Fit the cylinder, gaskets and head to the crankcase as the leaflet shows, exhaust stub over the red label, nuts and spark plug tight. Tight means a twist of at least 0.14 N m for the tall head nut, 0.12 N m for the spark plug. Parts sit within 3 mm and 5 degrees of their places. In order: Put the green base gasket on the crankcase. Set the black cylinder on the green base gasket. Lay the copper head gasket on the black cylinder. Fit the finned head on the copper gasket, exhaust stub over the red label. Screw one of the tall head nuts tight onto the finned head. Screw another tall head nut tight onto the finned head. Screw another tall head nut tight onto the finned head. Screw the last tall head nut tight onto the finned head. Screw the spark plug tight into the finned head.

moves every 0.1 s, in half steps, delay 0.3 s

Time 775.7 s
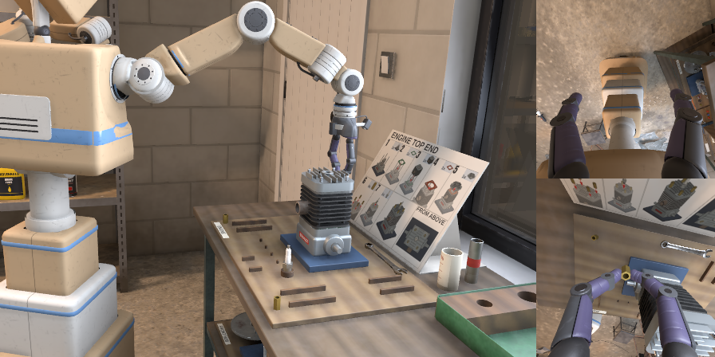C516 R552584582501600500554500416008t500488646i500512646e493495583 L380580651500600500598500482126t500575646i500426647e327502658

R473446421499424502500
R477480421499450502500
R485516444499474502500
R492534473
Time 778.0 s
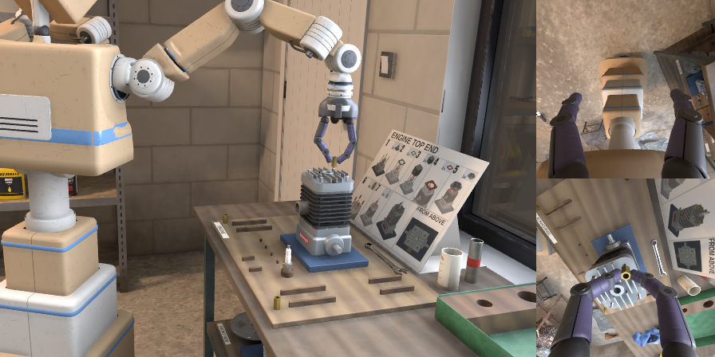C516 R545572559500600500599500487008t500488646i500512646e488487577 L380580651500600500598500482126t500575646i500426647e327502658

hold
R496496498
R497496501
hold
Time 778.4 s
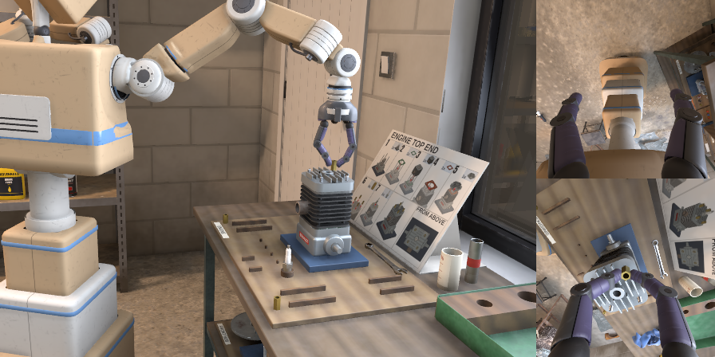C516 R544574559500600500599500487008t500488646i500512646e489488577 L380580651500600500598500482126t500575646i500426647e327502658

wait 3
R497496501500546500500
R497496501500594500500
R496496503501616498500
R496496503501620498500
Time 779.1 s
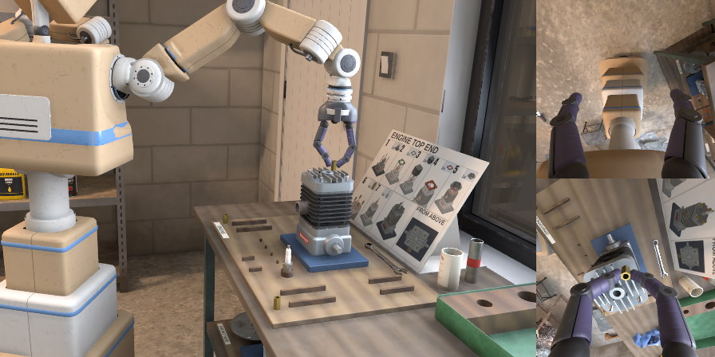C516 R544574559500600500599500487008t500488646i500512646e489488577 L380580651500600500598500482126t500575646i500426647e327502658

R497496501501620498500
R499496502500620500500
R499496502500622500500
R499496502501620498500
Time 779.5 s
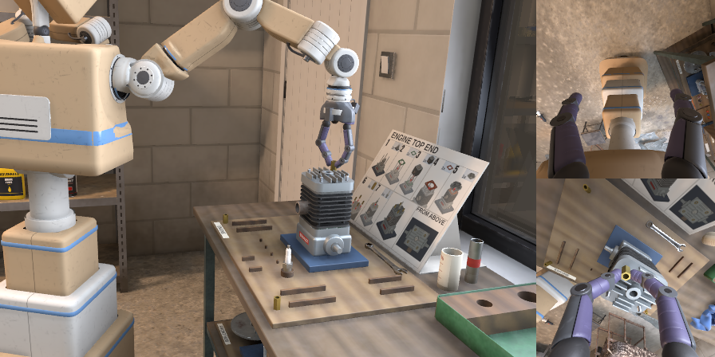C516 R544574559500600500565500424008t500488646i500512646e486485575 L380580651500600500598500482126t500575646i500426647e327502658

R499496502501622498500
R499496502500618500500
R499496502500620500500
R500496500500620500500
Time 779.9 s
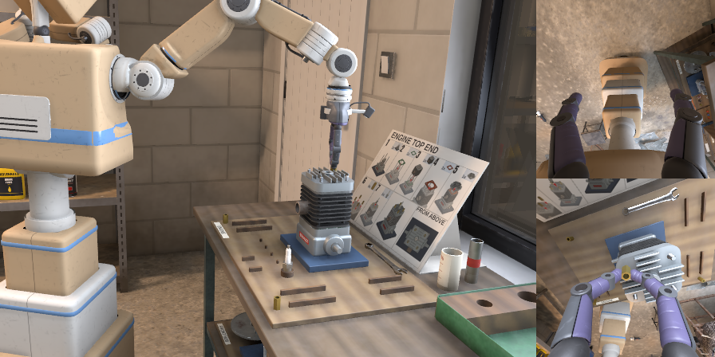C516 R544574559500600500486500401007t500488646i500512646e485484571 L380580651500600500598500482126t500575646i500426647e327502658

R498496499501622498500
R498496499501620498500
R498496499500618500500
R498496499500618500500
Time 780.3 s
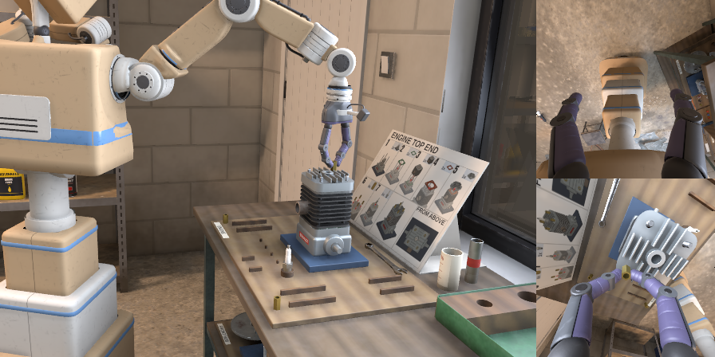C516 R544574560500600500411500454007t500488646i500512647e484484565 L380580651500600500598500482126t500575646i500426647e327502658

R498496499500618500500
R498496499500618500500
R498496499500620500500
R498496499500618500500
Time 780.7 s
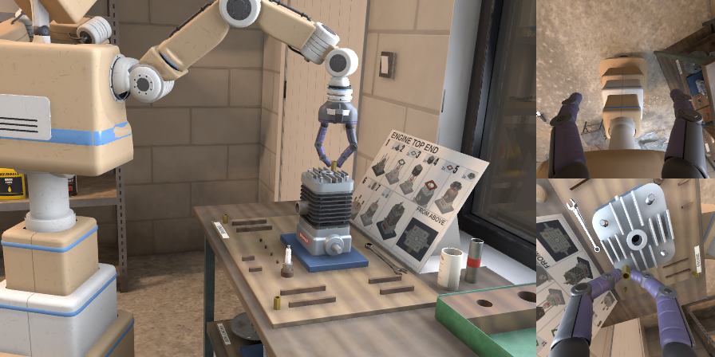C516 R545574559500600500403500525008t500488646i500512646e484485562 L380580651500600500598500482126t500575646i500426647e327502658

R498498499500618500500
R496496498500618500500
R496496498501618498500
R496498498501618498500
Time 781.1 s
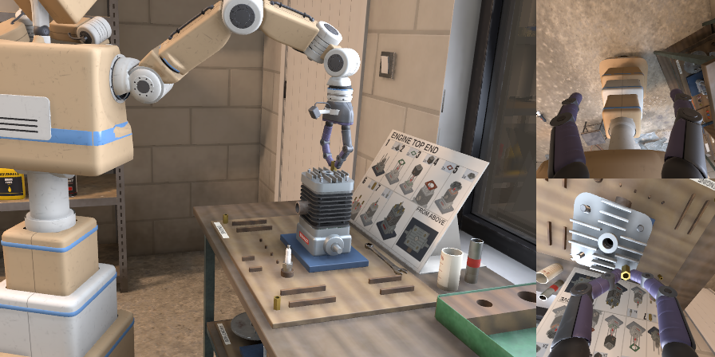C516 R545574559500600500455500589008t500488646i500512646e486488558 L380580651500600500598500482126t500575646i500426647e327502658

R496496500502620501500
R496496500502620501500e514522499
R496498500500620500500e509514500
R496496500500618500500e505508503
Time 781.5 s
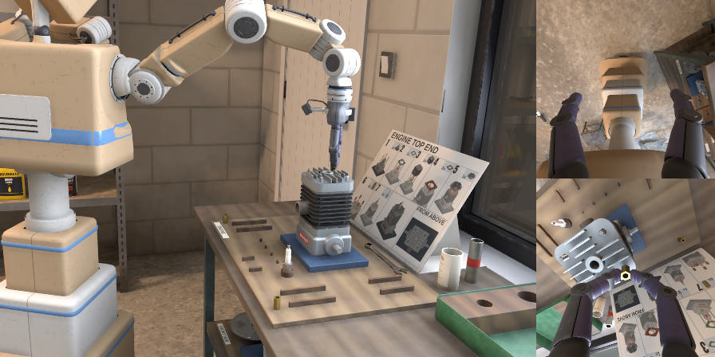C516 R545574559501600500536500593007t500488646i500512646e487492554 L380580651500600500598500482126t500575646i500426647e327502658

R496496500500618500500e504506505
R496498500500618500500e504504505
R496498500501620498500
R495496502501612498500e504508500
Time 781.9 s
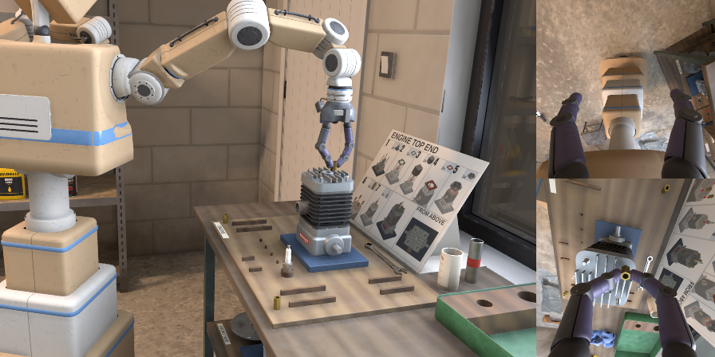C516 R545574559500600500594500535008t500488646i500512646e489495553 L380580651500600500598500482126t500575646i500426647e327502658

R497498501502572501500
R497496501500528500500
hold
hold
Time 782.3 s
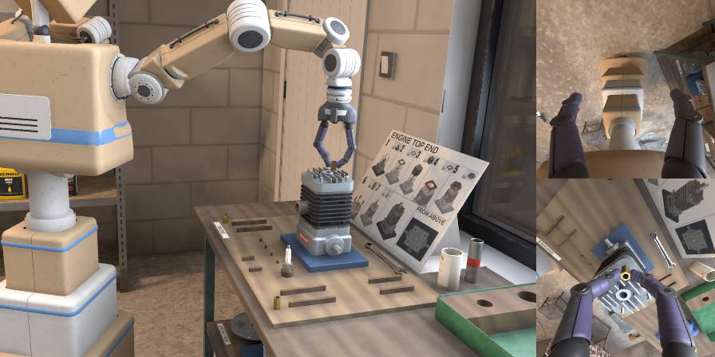C516 R544574559500600500589499454008t500488646i500512646e489496552 L380580651500600500598500482126t500575646i500426647e327502658

R497494501t500510496i500486494
R499490502503490499500t500503499i500495498
R499490502503452499500t500499500i500501500
R497492501500410500500t500497500i500503500
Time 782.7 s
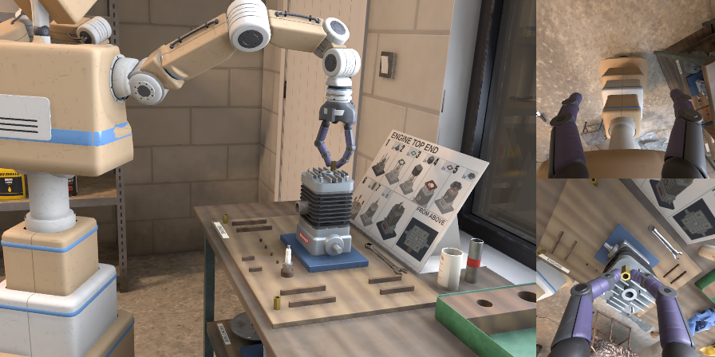C516 R544574559500600499582500443008t500488646i500512646e489496553 L380580651500600500598500482126t500575646i500426647e327502658

R496496498498386499500t500495500i500505500
R496496498500380500500t500495499i500505499e492476518
R496496498500380500500
R496496498500384500500t500499500i500502500
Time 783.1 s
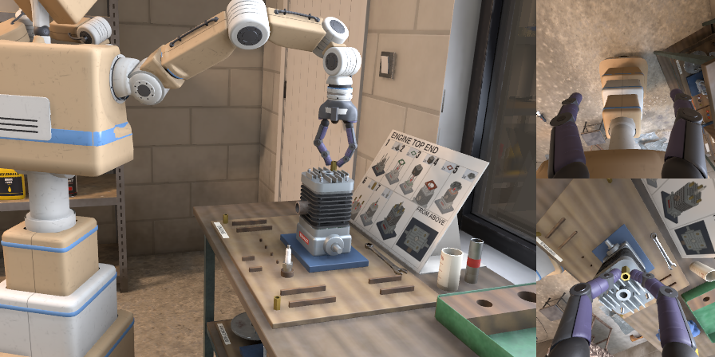C516 R545574560500600500596500471012t500485646i500514647e488494554 L380580651500600500598500482126t500575646i500426647e327502658

R496498498500382500500
R497498496501382498500
R496496498501380498500i500499500
R496496498500382500500
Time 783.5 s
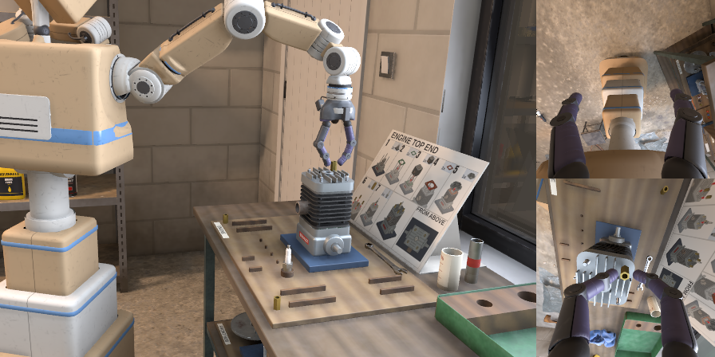C516 R545574560500600500585500553021t500481646i500519646e486489557 L380580651500600500598500482126t500575646i500426647e327502658

R496496498500384500500
R496496498500384500500
R496496498500382500500
R496498498500382500500
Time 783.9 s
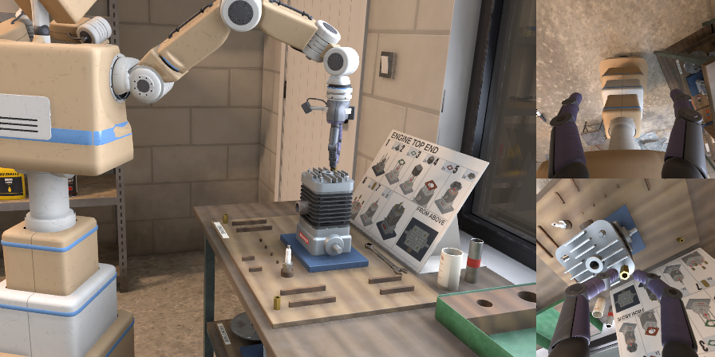C516 R544574559500600500506500600021t500481646i500518647e484485561 L380580651500600500598500482126t500575646i500426647e327502658

R498496499501384498500
R498496499501384498500e503498527
R496496498500382500500
R496498498500384500500
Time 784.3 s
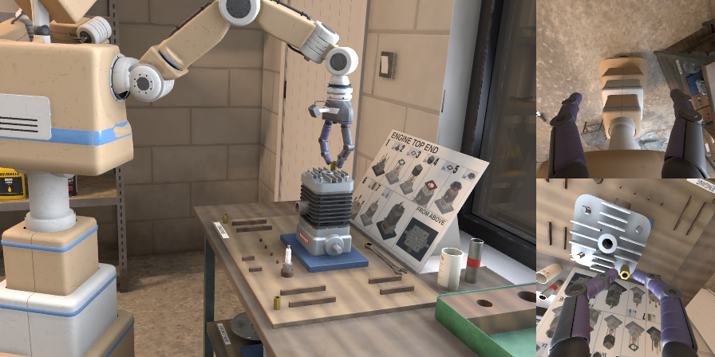C516 R544574559500600500429500571021t500481646i500518647e484484565 L380580651500600500598500482126t500575646i500426647e327501658

R498498499501384498500
R497498496501384498500
R496496498500384500500
R496496498500382500500
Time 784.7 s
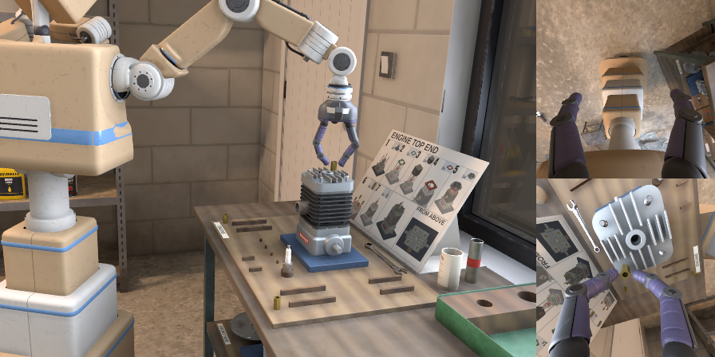C516 R544574560500600500400500505021t500481646i500518647e484483569 L380580651500600500598500482126t500575646i500426647e327502658

R496496498500382500500
R496496498500380500500
R498496499500380500500
R498498499500382500500
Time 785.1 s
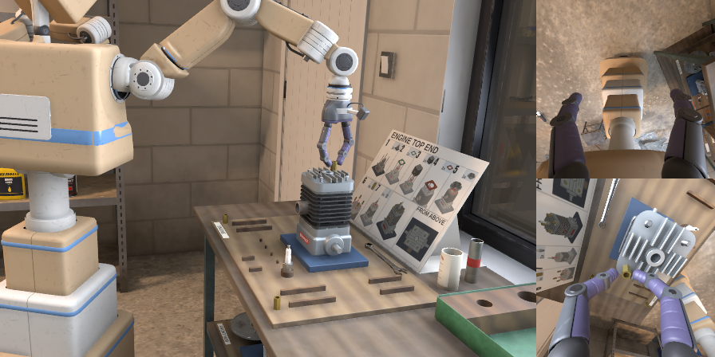C516 R544574560500600500429500430021t500481646i500518647e485484573 L380580651500600500598500482126t500575646i500426647e327502658

R496498498502384501500
R496496498502384501500
R497496496500382500500
R496498498500388500500
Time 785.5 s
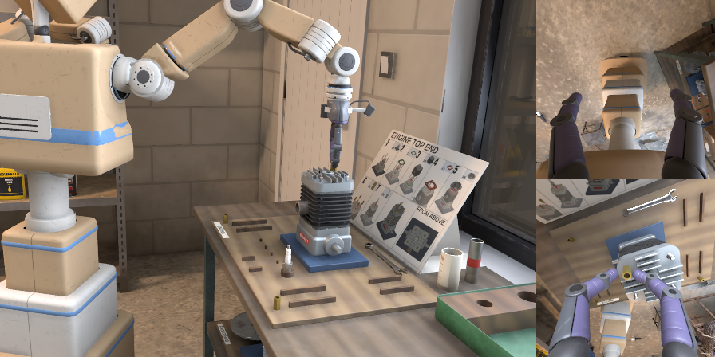C516 R545574560500600499517499401021t500481646i500518647e488487577 L380580651500600500598500482126t500575646i500426647e327502658

R496498498500430500500
R496498498502470501500
hold
hold
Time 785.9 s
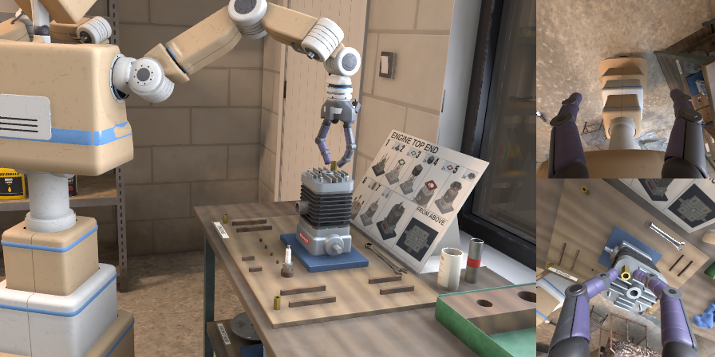C516 R545574559500600499577499436021t500481646i500518647e490490579 L380580651500600500598500482126t500575646i500426647e327502658

hold
hold
R496496498
hold
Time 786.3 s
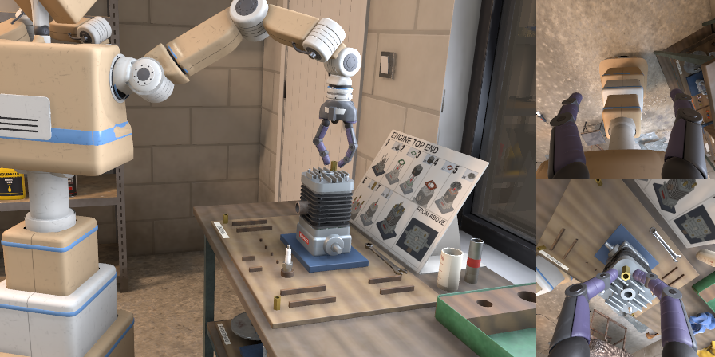C516 R545574559500600500585500447021t500481646i500518647e491491579 L380580651500600500598500482126t500575646i500426647e327502658

hold
Rt500505500i500495500
R496498498
Rt500505500i500495500
R496498498501508498500t500505500i500495500
R496498498501548498500t500505500i500499500
R496498498500590500500t500503498i500495498
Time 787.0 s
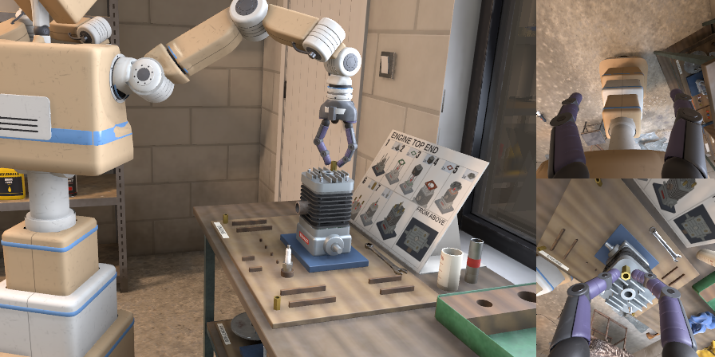C516 R544574559500600500585500447014t500485646i500515647e490491579 L380580651500600500598500482126t500575646i500426647e327502658

R496498498500616500500t500508496i500488495
R496498498500618500500t500512494i500480491
R496496498500620500500
R496496498500618500500t500513494i500481491
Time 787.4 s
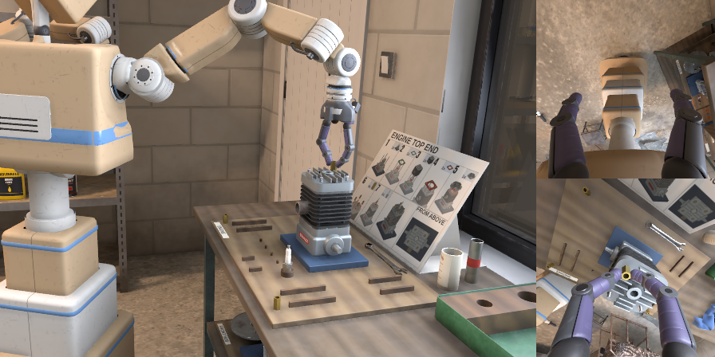C516 R544574559500600500564500423010t500487647i500514647e489489578 L380580651500600500598500482126t500575646i500426647e327502658

R496496498500620500500
R496496498500622500500
R496496498500618500500
R496496500500616500500
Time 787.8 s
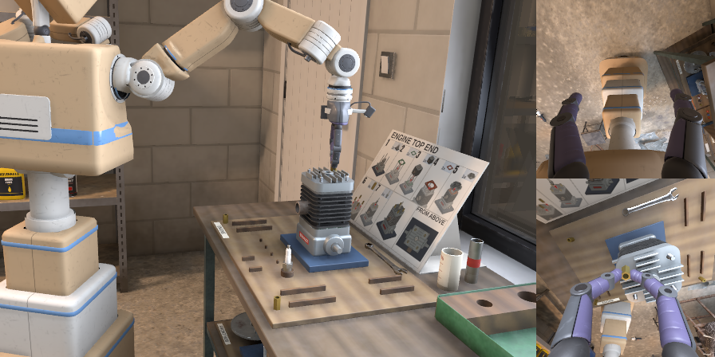C516 R545574559500600500485500401008t500488646i500512646e487486575 L380580651500600500598500482126t500575646i500426647e327502658

R496496500500618500500
R496496500500620500500
R496496500500622500500
R496496498500620500500
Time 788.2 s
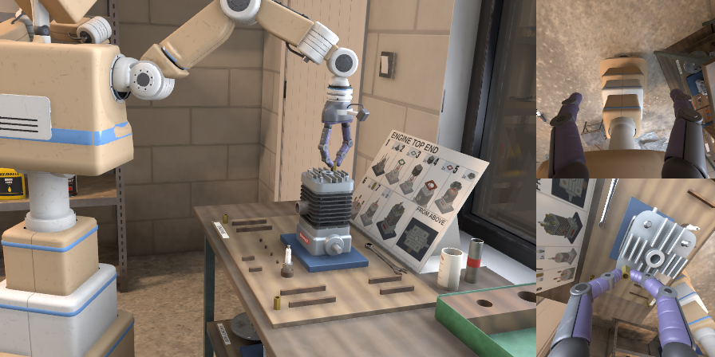C516 R544574559500600501416500446008t500488646i500512646e485484571 L380580651500600500598500482126t500575646i500426647e327502658

R498496499500620500500e504508489
R497496501500618500500
R497496501500618500500
R498496499500620500500
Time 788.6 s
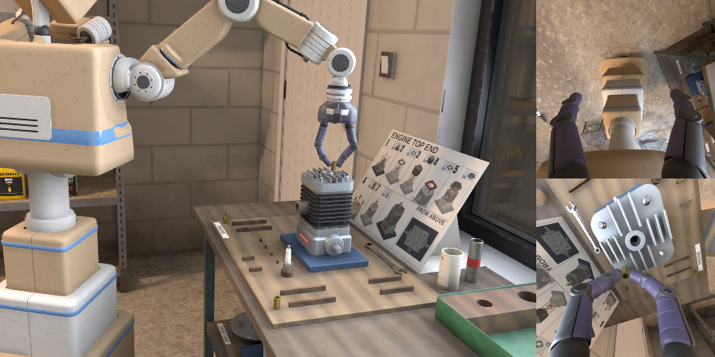C516 R544574559501600500404500529008t500488646i500512646e484483566 L380580651500600500598500482126t500575646i500426647e327502658

R498496499500620500500
R498496499500618500500
R498496499500620500500
R498496499501620498500
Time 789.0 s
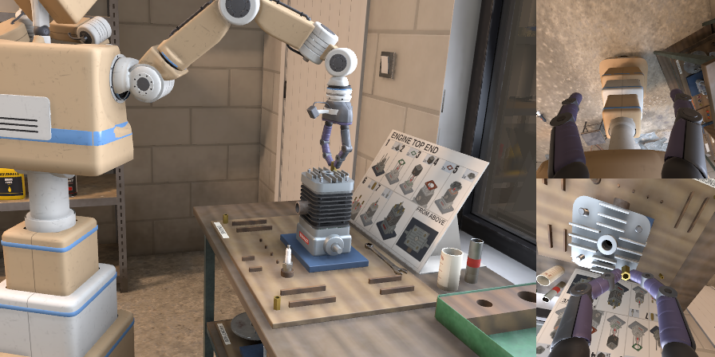C516 R544574559500600500467500595008t500488646i500512646e484485562 L380580651500600500598500482126t500575646i500426647e327502658

R498496499501618498500
R498496499502620501500
R498496499502620501500e513520493
R498496499500618500500
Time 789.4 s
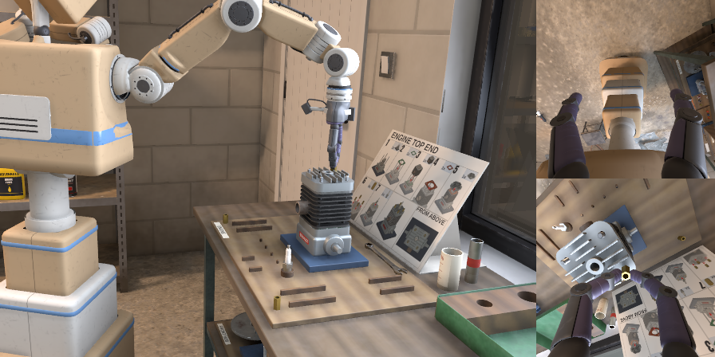C516 R544574559501600500550500587008t500488646i500512646e485488557 L380580651500600500598500482126t500575646i500426647e327502658

R496496498500620500500
R496496498500622500500
R496496498500618500500
R496496498500610500500
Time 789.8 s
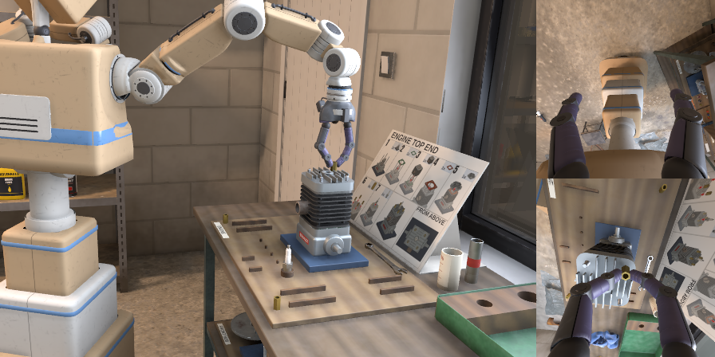C516 R544574559500600500595500531008t500488646i500512646e487491556 L380580651500600500598500482126t500575646i500426647e327502658

R496496498500572500500
hold
hold
hold
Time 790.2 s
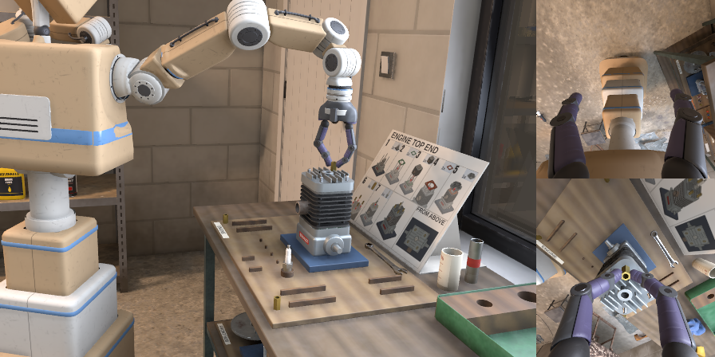C516 R544574559500600500586500450008t500488646i500512646e489496553 L380580651500600500598500482126t500575646i500426647e327502658

R496494498t500507497i500490496
R496492498500492500500t500499500i500499500
R496490498501454498500t500498500i500502500
R496492498501410498500t500496500i500504500e491478513
R496496500498386499500i500504500
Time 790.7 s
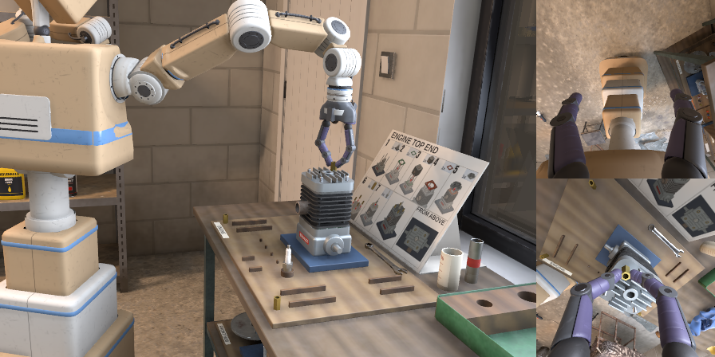C516 R544574559500600500580500440008t500487646i500512646e489496553 L380580651500600500598500482126t500575646i500426647e327502658

R496498500498380499500t500498500i500503500
R496498498500382500500i500502500
R497498496500382500500t500499500
R496496498500382500500t500499500i500501500
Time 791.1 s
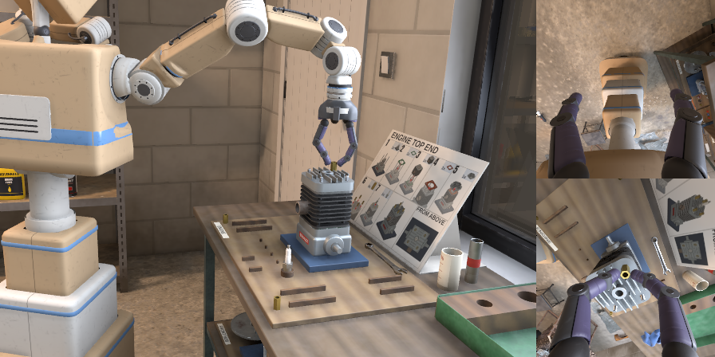C516 R544573559500600500599500487016t500483646i500515647e487492555 L380580651500600500598500482126t500575646i500426647e327502658

R496496498500382500500t500499500i500501500
R496496498500380500500
R496496498500380500500
R496496498500384500500
